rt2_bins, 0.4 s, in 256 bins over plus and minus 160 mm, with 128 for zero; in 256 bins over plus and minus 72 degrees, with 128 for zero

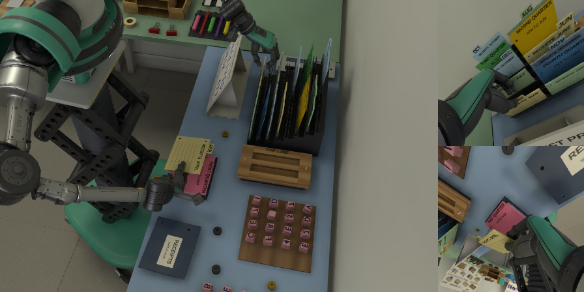R 341 -177 111, -5 99 -13, 0 -13 -99, 0, tips 15 38 124, 25 52 126, 7 53 125, -10 42 56, -22 42 51. L 488 267 152, 5 0 -100, -100 -5 -5, 15, tips 15 -32 125, 24 -62 125, 7 -62 125, -10 -40 66, -22 -39 60. Base. Camera 630 -882 1184, -15 59 -79, 97 25 0

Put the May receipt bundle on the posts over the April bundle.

0 127 127 122 125 134 124 255 128 128 128 128 128 128 128 128 128 128 128 128 128 128 128 128 127 120 128 129 128 216 128 128 128 128 128 128 128 128 128 128 128 128 128 128 128 128 128 128
